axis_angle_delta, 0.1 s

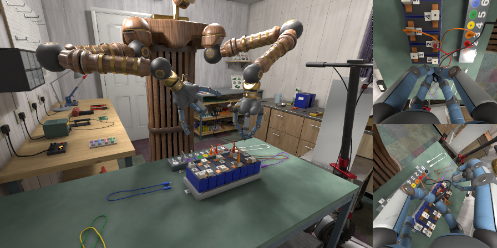R 495 -13 301, -11 70 -71, 99 14 -1, 6, tips 0 -12 162, 116 0 177, 0 13 162, -116 0 177. L 565 187 197, 0 0 -100, -62 -78 0, 7, tips 0 11 179, 13 -2 180, -1 -15 181, -13 1 180. Base. Camera 1236 -364 529, -89 32 -33, 34 94 1

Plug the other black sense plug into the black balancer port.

right position: 0.0 0.0 0.0; gripper: 0.0; thumb: 0.0 1.0 -0.8; index: 0.0 0.0 0.0; middle: 0.0 -1.5 -1.2; ring: 0.0 0.0 0.0
left position: 0.0 0.0 -0.4; gripper: 0.0; thumb: 0.0 -1.4 -0.8; index: -2.1 0.2 -1.3; middle: 0.1 2.5 -1.5; ring: 2.1 -0.1 -1.3
base: 0.0 0.0 0.0
